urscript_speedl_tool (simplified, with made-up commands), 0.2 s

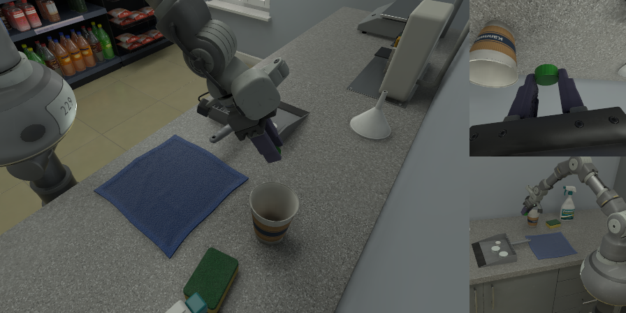R 77 380 407, 51 85 -11, 21 0 98, 32. Camera 1440, 0 70 71, 100 0 0

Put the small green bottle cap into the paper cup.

speedl(in_tool([-0.030, -0.216, -0.011, 0.06, 0.01, 0.10]), a=5)
rq_move(182)
